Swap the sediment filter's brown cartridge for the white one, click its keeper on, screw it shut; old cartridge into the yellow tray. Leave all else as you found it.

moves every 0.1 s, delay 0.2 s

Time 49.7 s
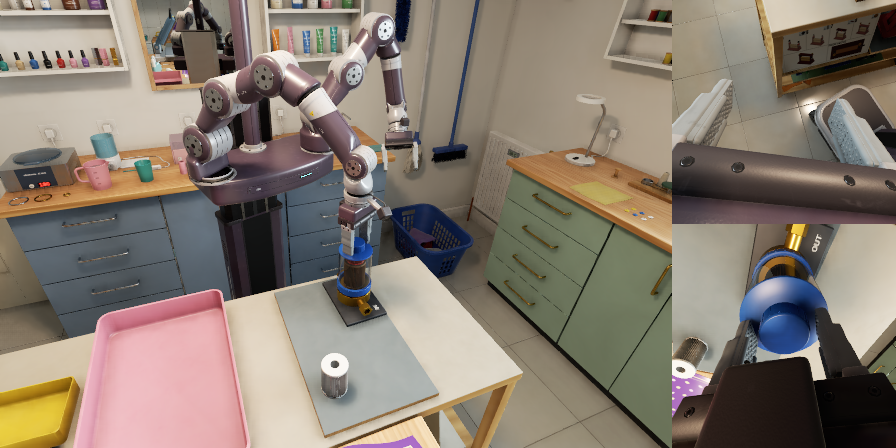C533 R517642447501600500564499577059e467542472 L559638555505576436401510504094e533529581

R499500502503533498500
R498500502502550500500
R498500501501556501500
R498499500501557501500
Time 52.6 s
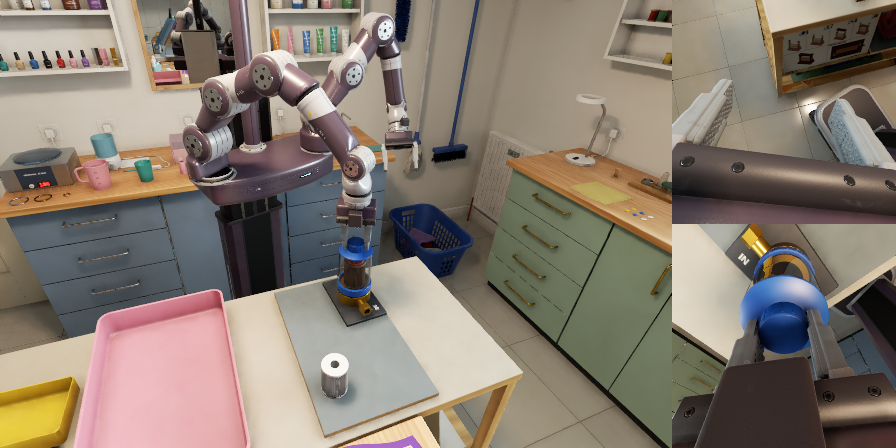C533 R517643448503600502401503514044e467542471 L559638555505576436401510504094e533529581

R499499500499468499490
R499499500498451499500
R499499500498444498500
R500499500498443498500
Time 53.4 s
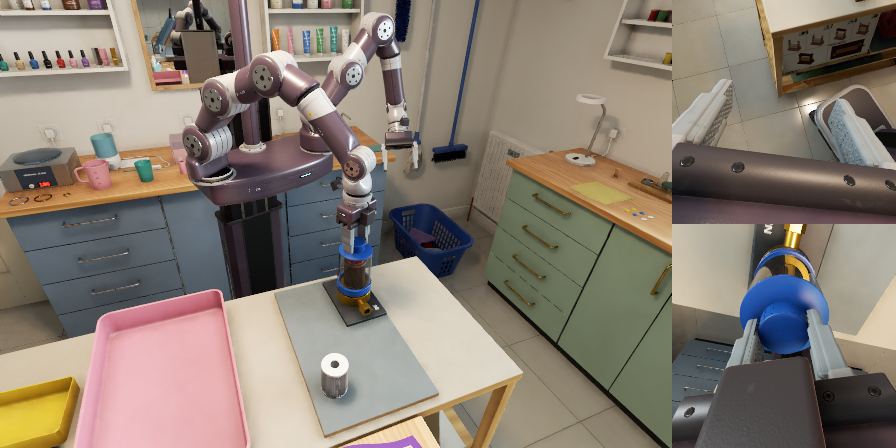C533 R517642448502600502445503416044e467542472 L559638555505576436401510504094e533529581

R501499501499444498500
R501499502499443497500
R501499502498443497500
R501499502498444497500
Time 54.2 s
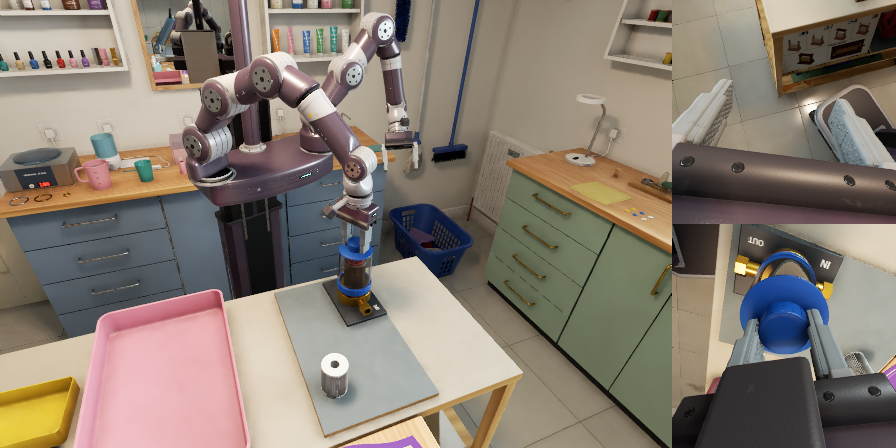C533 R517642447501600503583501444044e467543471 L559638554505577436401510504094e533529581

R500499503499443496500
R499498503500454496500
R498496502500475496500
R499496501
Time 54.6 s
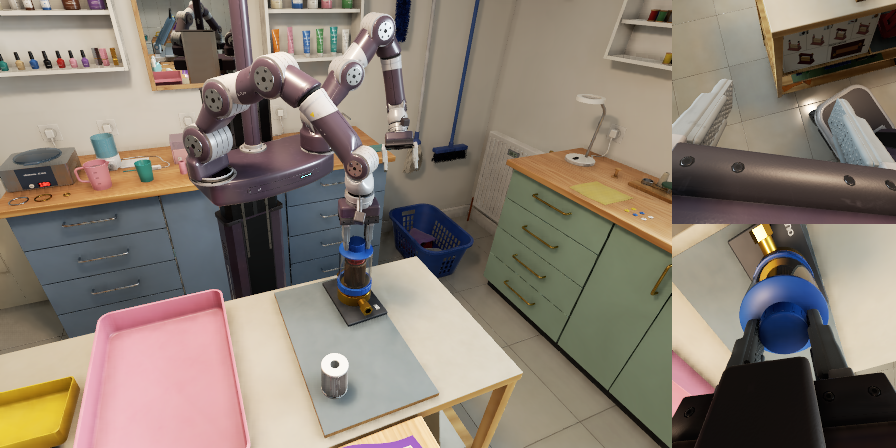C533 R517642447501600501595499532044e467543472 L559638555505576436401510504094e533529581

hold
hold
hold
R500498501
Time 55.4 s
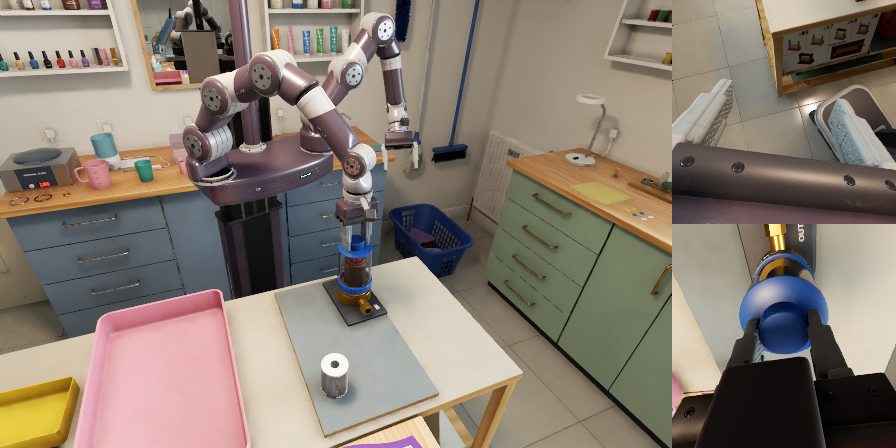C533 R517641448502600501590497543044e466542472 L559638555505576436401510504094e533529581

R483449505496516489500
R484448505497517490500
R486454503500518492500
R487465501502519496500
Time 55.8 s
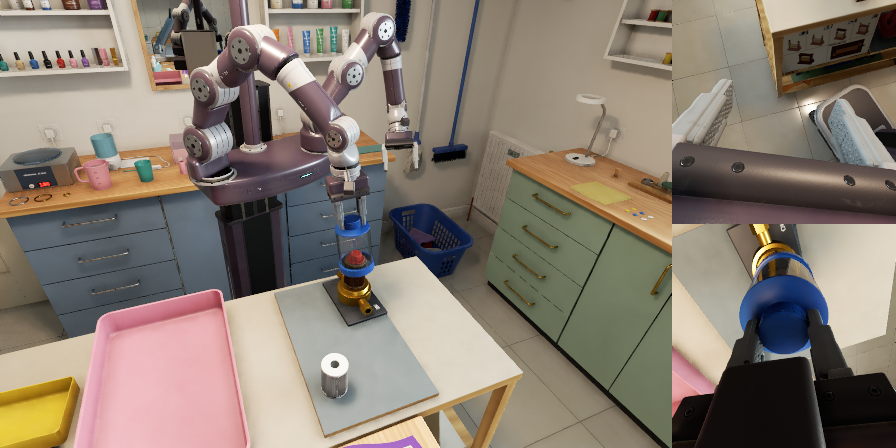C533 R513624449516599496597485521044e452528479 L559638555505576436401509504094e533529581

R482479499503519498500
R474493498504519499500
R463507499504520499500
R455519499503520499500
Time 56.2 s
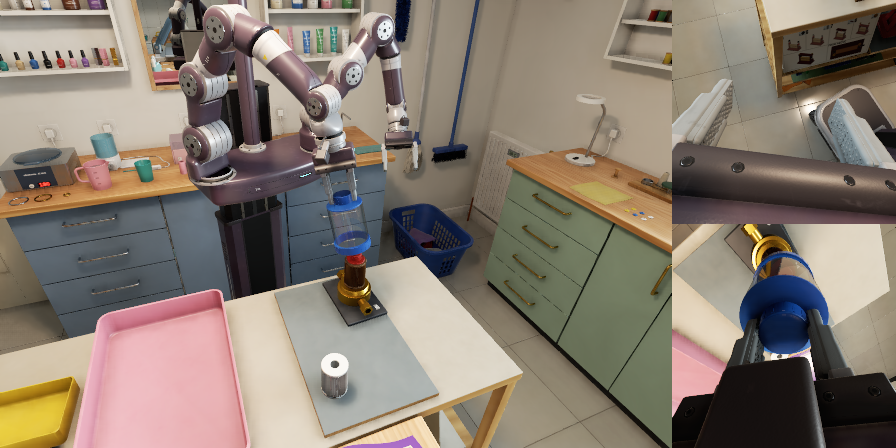C533 R506609450522597492597477491044e438520485 L559638555505576436401510504094e533529581

R453528500503520500500
R457534500503520500500
R464540499504519501500
R474544497505518504500
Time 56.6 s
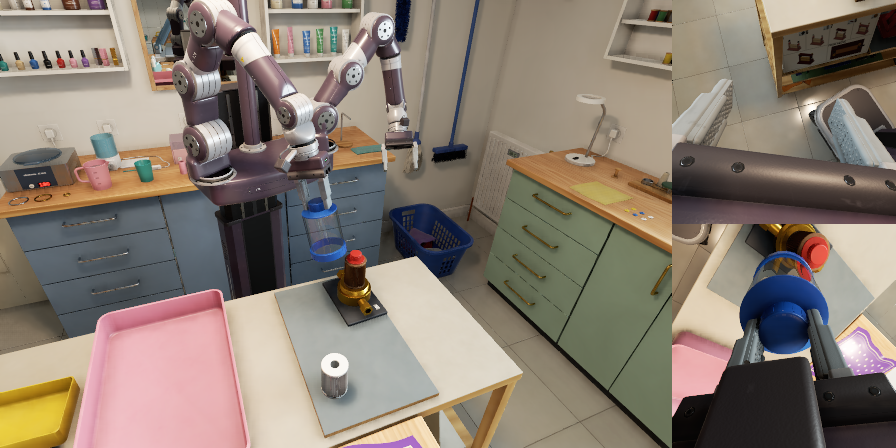C533 R488618450521597491590477462044e432519486 L559638555505576436401510504094e533529581

R484548494507517507500e529518470
R494550491509515509500e538526463
R501550492509515509500e539532464
R504544494506517507500e532533471
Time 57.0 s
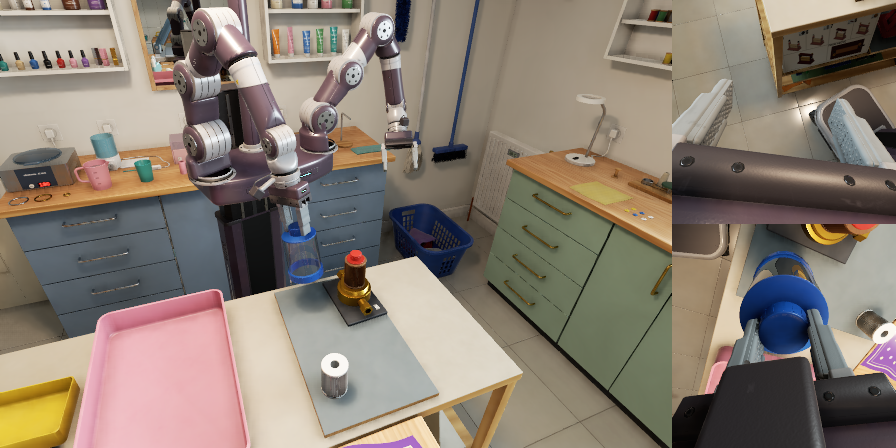C533 R479638448512599495578487439044e442527475 L559637555505576436401510504094e533529581

R503534497503515504500e523525481
R501523499e513517488
R499513500e507510494
R498504501500500499500e502504498
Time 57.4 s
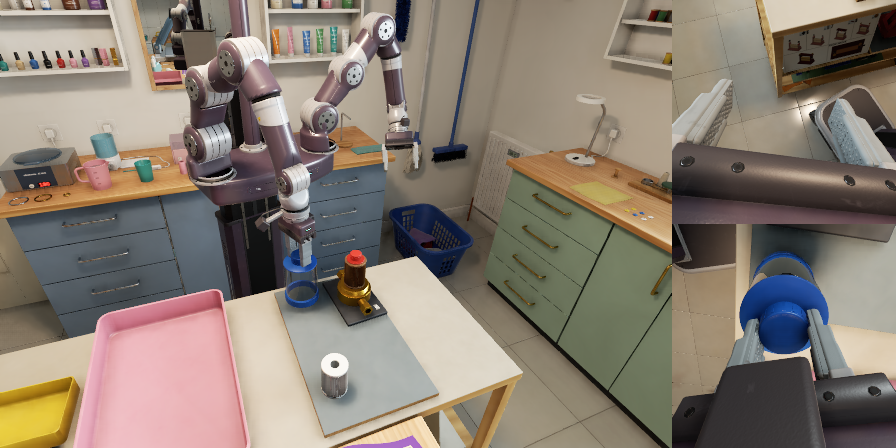C533 R480654446503600502565499424044e452536467 L559638554505577436401510504094e533529581

R498503500e501502499
Re501502499
hold
R499499499
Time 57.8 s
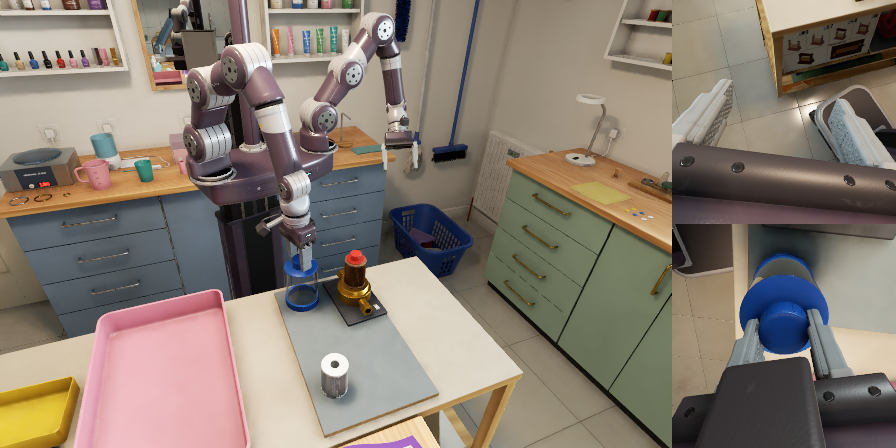C533 R481656446503600502563499423044e453538466 L559638555505576436401510504094e533529581

hold
hold
hold
R499499500500500500516
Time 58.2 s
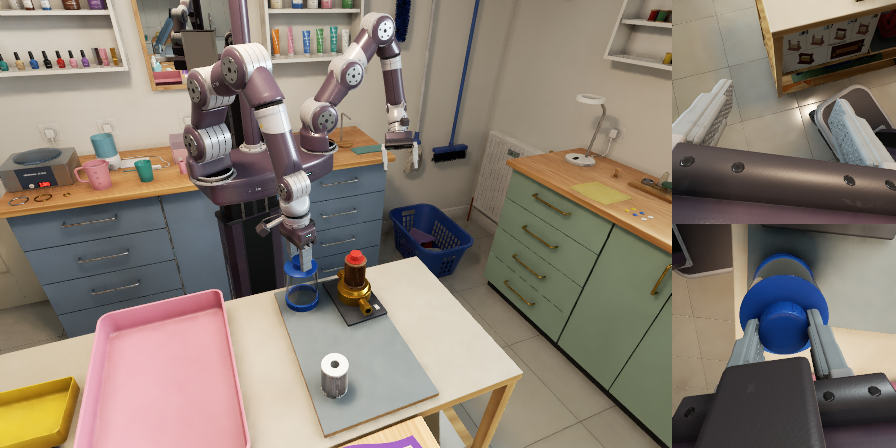C533 R481656445504600502563499422044e453538466 L559638555505576436401510504094e533529581

R499500500
hold
hold
hold
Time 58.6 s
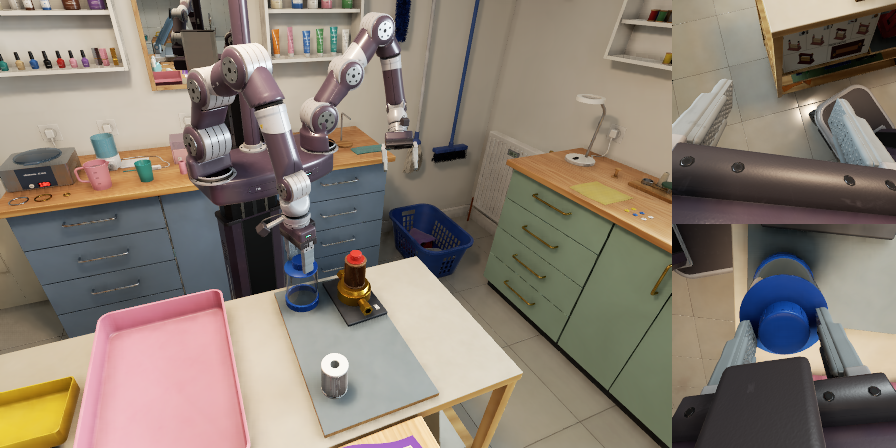C533 R481657445503600502563499422060e453538465 L559638555505576436401510504094e533529581

R498496501500505500500
R498492501500513500500
R500488500499518499500
R503485499498519497500
R509484500497518494500
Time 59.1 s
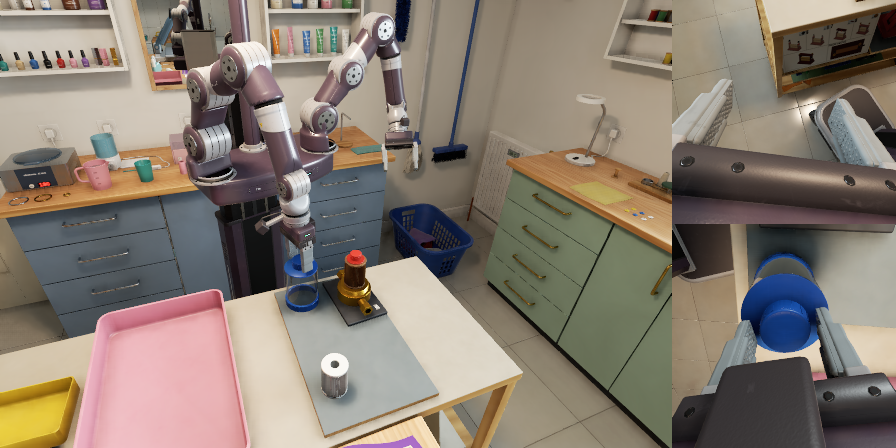C533 R481655446504600501553499415060e452536467 L559638555505576436401510504094e533529581

R517484500497517493500
R524485501498516493500
R530487501498515492500
R533489502499514492500
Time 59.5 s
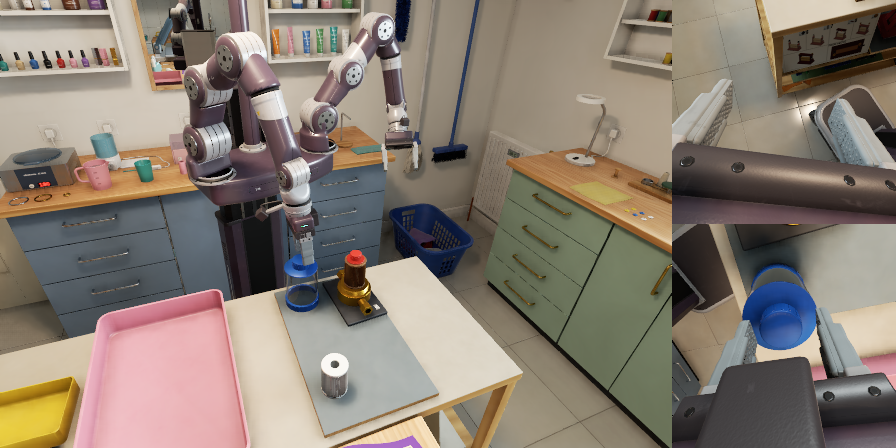C533 R486648446511599496529492405060e450532471 L559638555505576436401510504094e533529581

R534490502500514492500
R535492502501514492500
R536493502501514492500
R532497503501515491500
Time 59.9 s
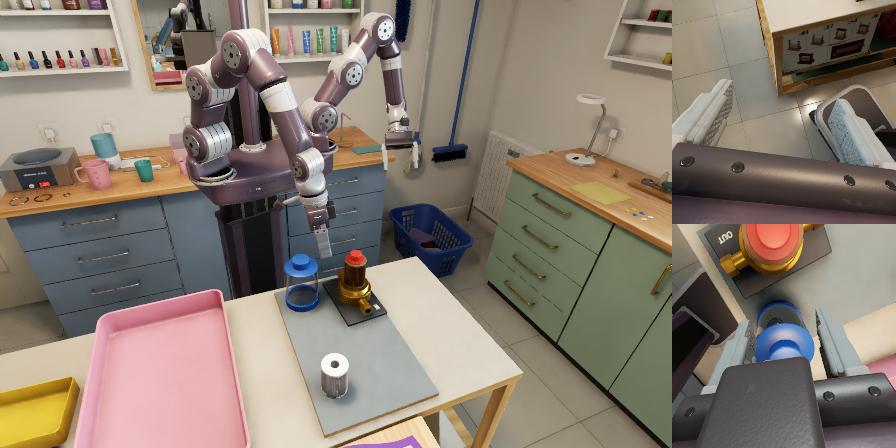C533 R501644447521597491507489401060e454532474 L559638555505576436401510504094e533529581

R528500503502516490500
R521503502503517491500
R513506501505518493500
R507509500506518495500
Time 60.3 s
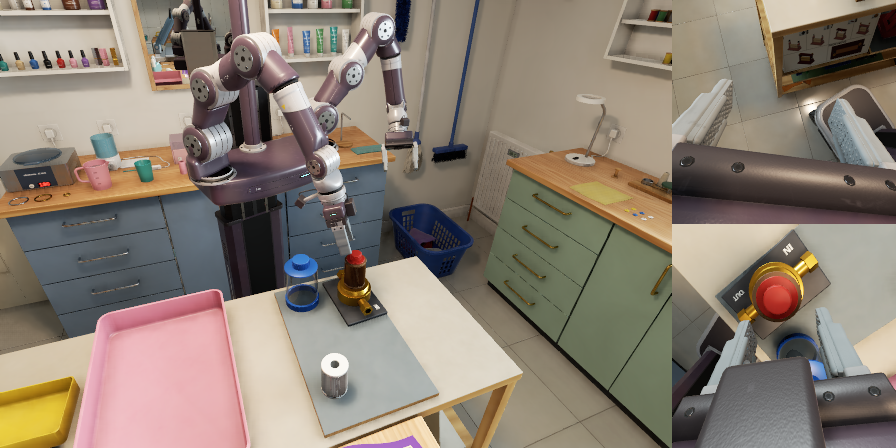C533 R514643448530595488483492402060e458535475 L559638555505576436401510504094e533529581

R502512500506518496500
R500511501504514497500
R499509501
R499505501
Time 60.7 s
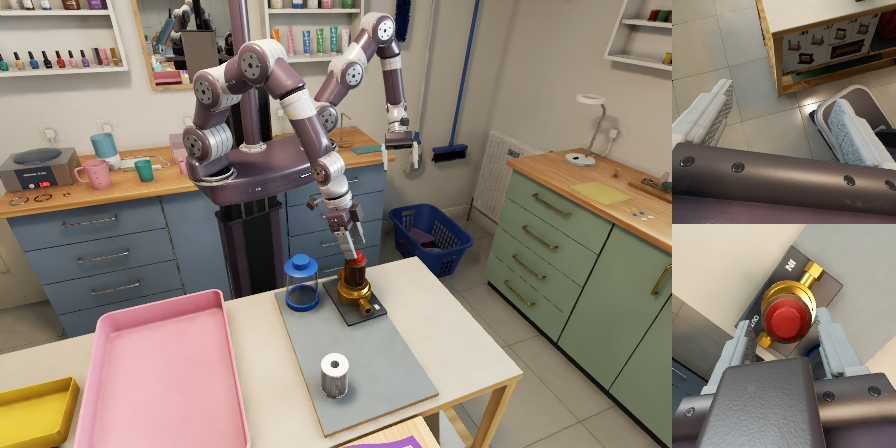C533 R517647448533594487461501408060e461538474 L559638555505576436401510504094e533529581

R498502500500500500500
R498500500
hold
R499499500500500500480
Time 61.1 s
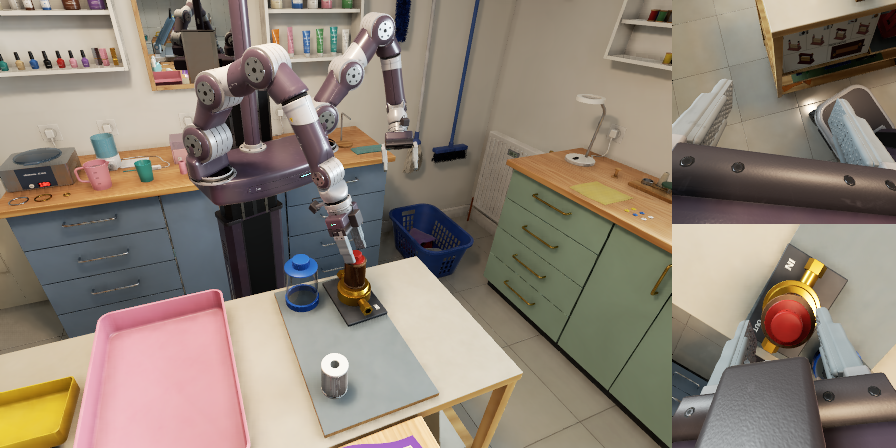C533 R517649448533593486455503411060e462539474 L559638555505576436401510504094e533529581

R498499500500499501500
R497500499499499502500
R498499498499500502500
R499499499499500501500
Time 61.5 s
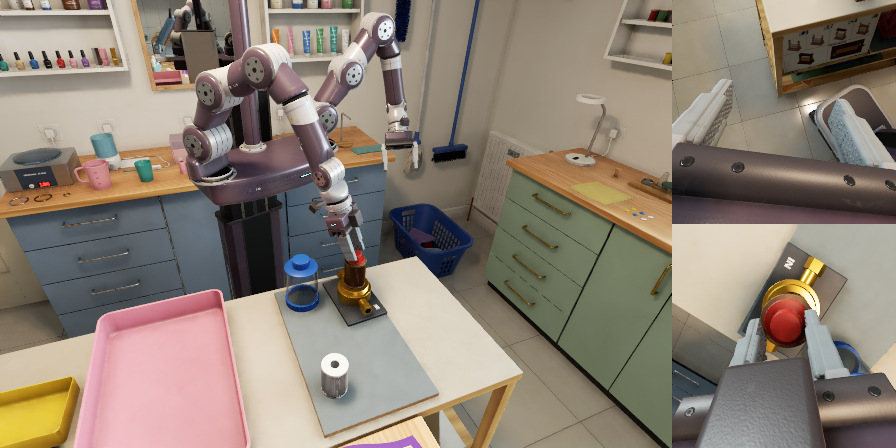C533 R517650448532594486456502410040e463539474 L559638555505576436401510504094e533529581

hold
hold
R498499500500500500460
hold
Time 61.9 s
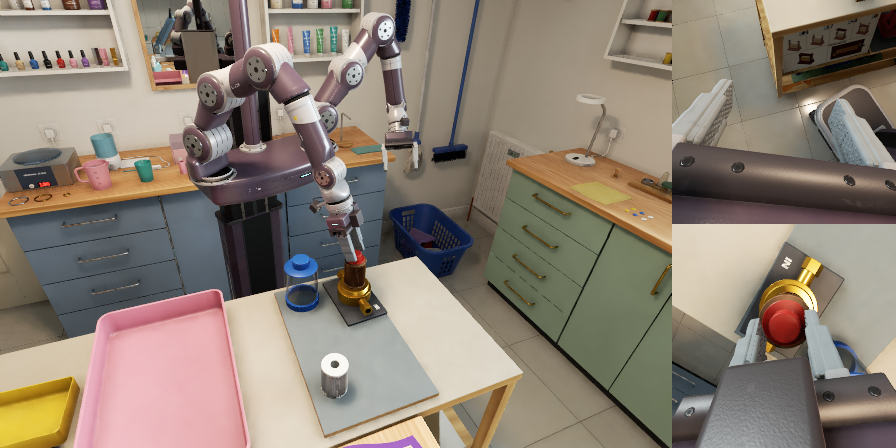C533 R517650448531594485456500410040e463539474 L559638555505576436401510504094e533529581

hold
hold
hold
R498495500
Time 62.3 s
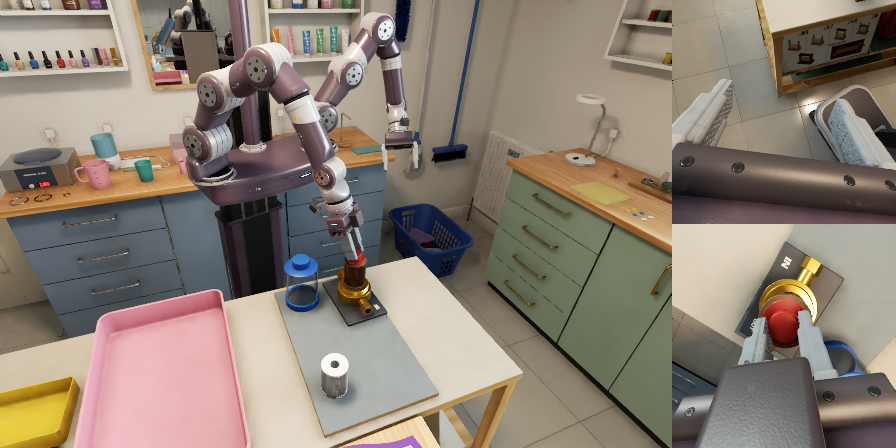C533 R517650448530594485456500410028e463539474 L559638555505576436401510504094e533529581

R498487500
R498484500
R499484500
hold
hold
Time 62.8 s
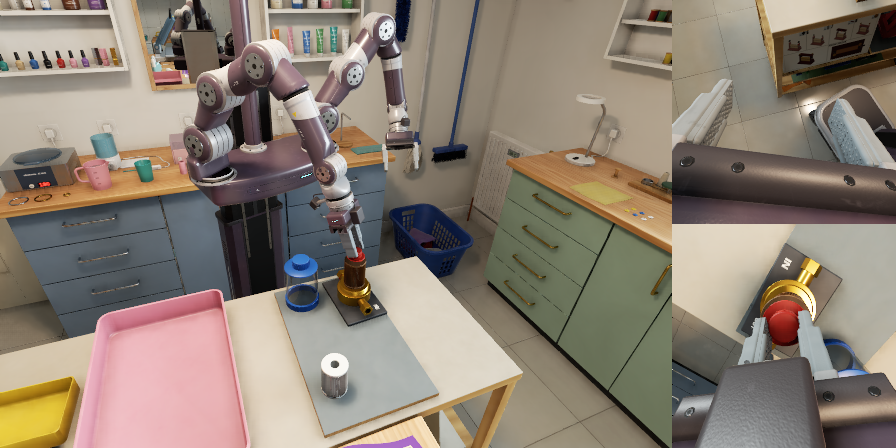C533 R517646447530594485456501410028e462537475 L559638555505576436401510504094e533529581

hold
hold
R499498500
R499490499
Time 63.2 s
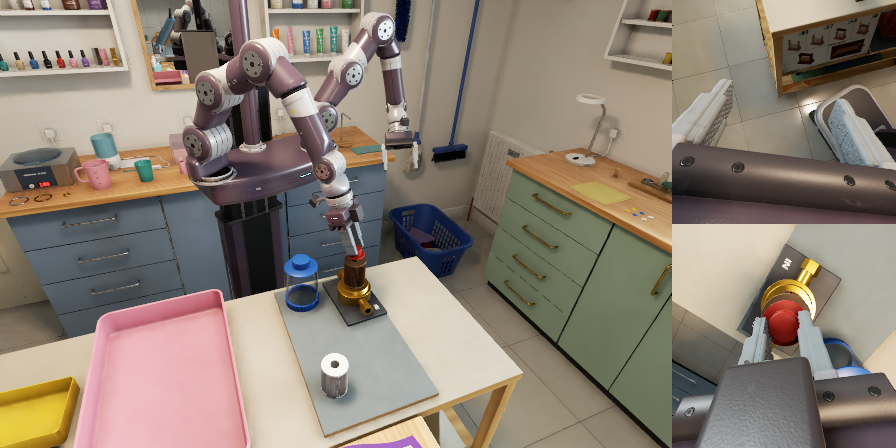C533 R517646447530594485456500410028e461536475 L559638555505576436401510504094e533529581

R500482495500501500500
R502484488500502500500
R505492480500504500500
R509505469500505500500
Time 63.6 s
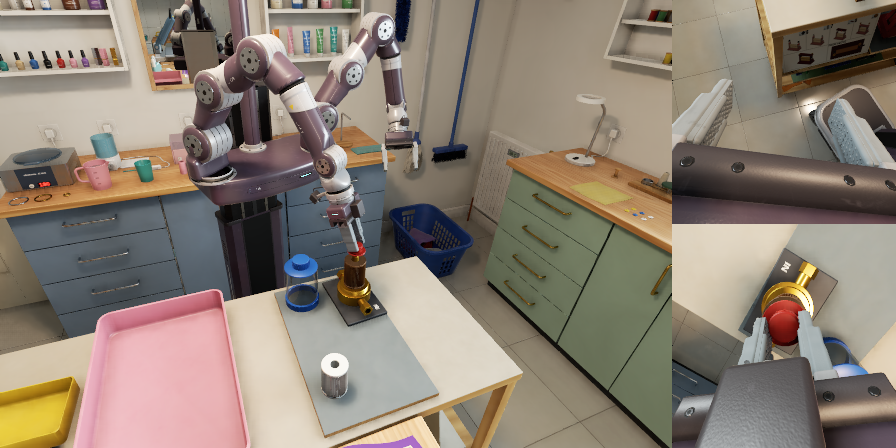C533 R517641446530594485455500411028e460535475 L559638555505576436401510504094e533529581

R512515461500506500500
R513523457499507500500
R513527457499507499500
R512531459499506499500
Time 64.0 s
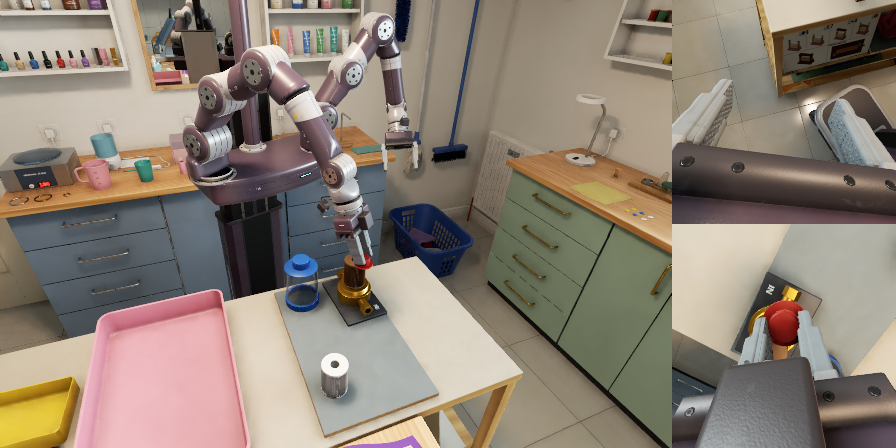C533 R522644433528594484448501414028e463540469 L559638555505576436401510504094e533529581

R511533461499505499500
R510537464499505499500
R509540468499504499500
R507544474499503499500
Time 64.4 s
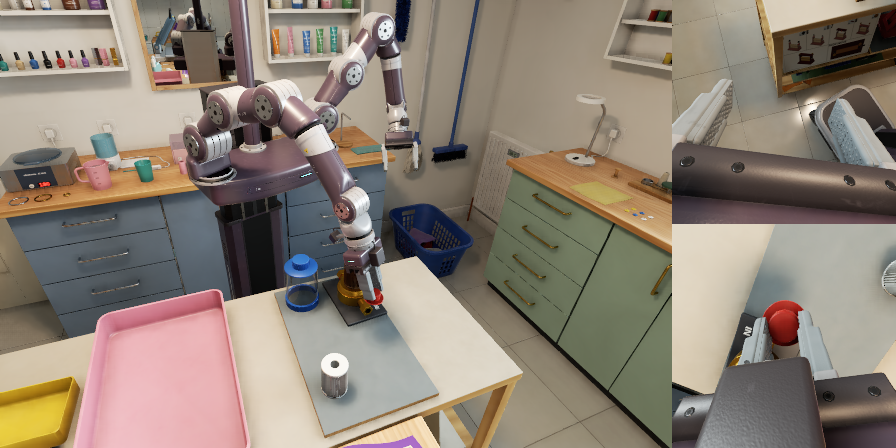C533 R528660414527594481441501419028e471560456 L559638555505576436401510504094e533529581

R505546481499502499500
R502542489
R500534495499501499500
R499524499
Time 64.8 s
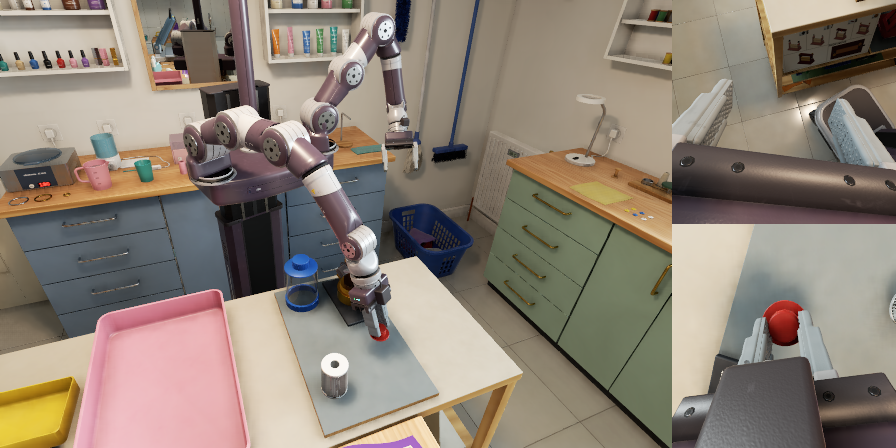C533 R531679405526594480438501421028e474580450 L559638555505577436401510504094e533529581

R499516501
R499508501
hold
hold
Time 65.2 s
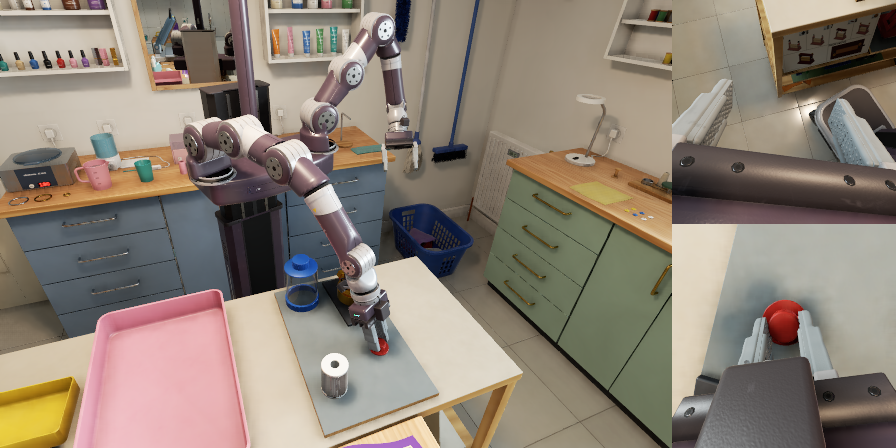C533 R531686405527594479438500422028e475586450 L559638555505576436401510504094e533529581

hold
R499500500500500500500
hold
hold
hold
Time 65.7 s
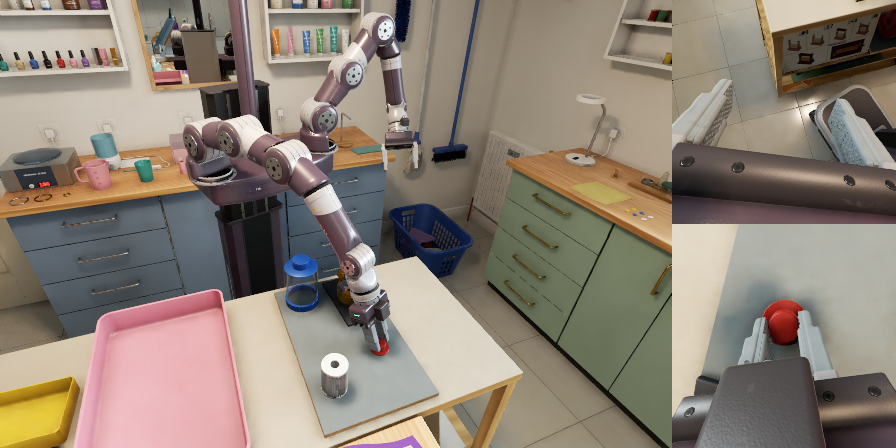C533 R531686405527594479438500422028e475586450 L559638555505576436401510504094e533529581

R499499500
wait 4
R498499500500500500540
R498499500500500500540
R498499500500500500535
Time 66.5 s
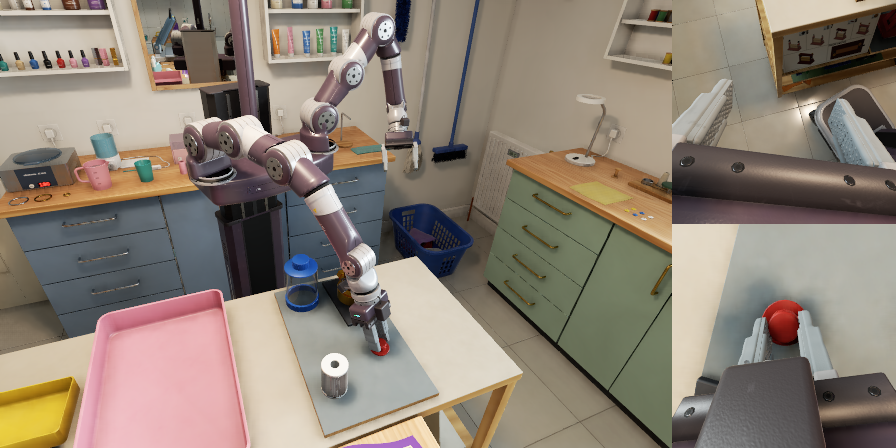C533 R532686405527594479438500422029e475586450 L559638555505576436401510504094e533529581

R499499501
hold
hold
hold
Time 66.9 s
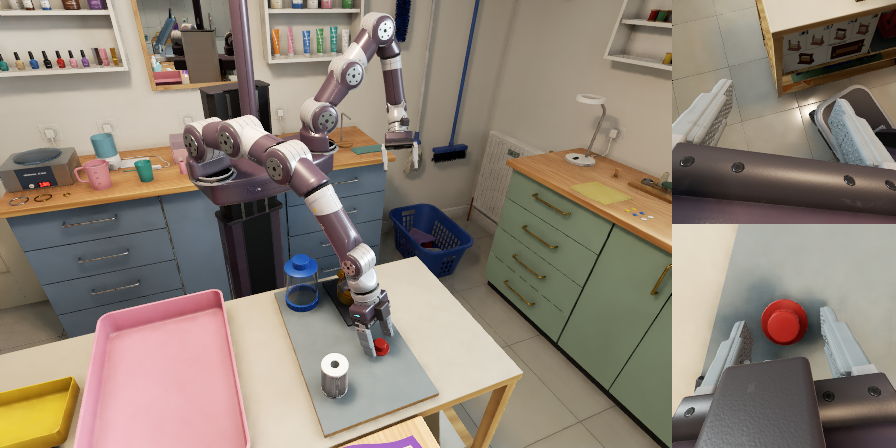C533 R532686405527594479438500422068e475586450 L559638555505576436401510504094e533529581

hold
R498493500
R497483501
R497469505
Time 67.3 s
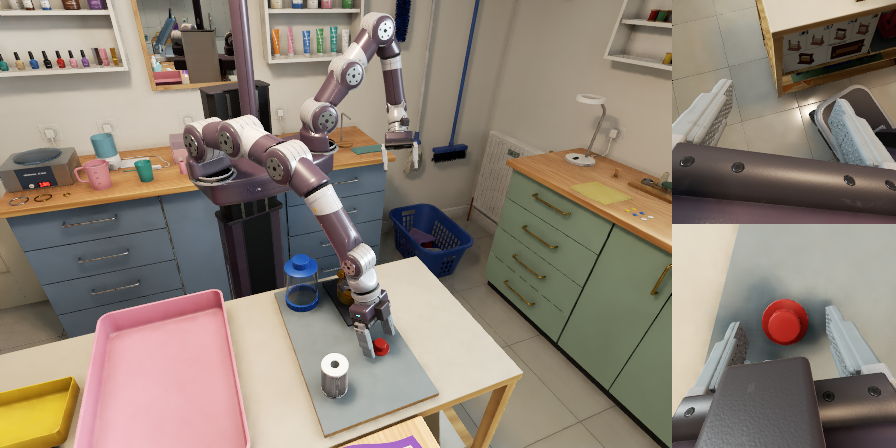C533 R531685405527594479438500422078e475585450 L559638555505576436401510504094e533529581

R495458512499499499500
R494453519499497499500
R491453526500496499500
R490457532500496499500
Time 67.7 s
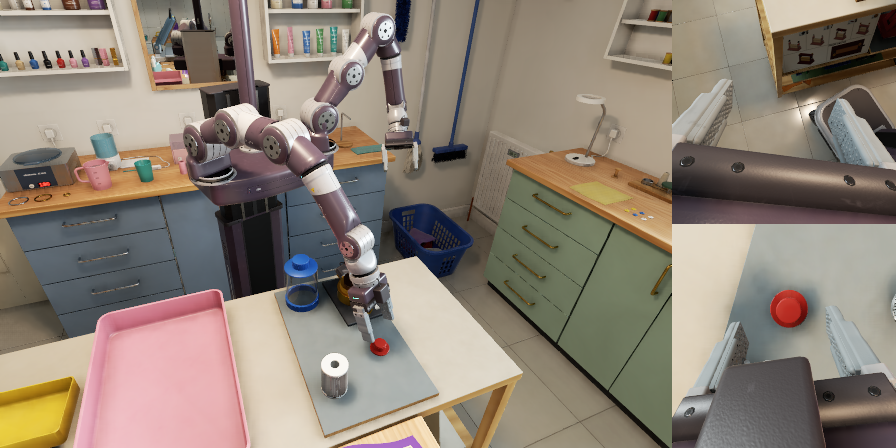C533 R530669409528593478439500421078e473569453 L559638555505576436401510504094e533529581

R489460536500495499500
R488464539500494499500
R487467542500494500500
R487473543500494500500
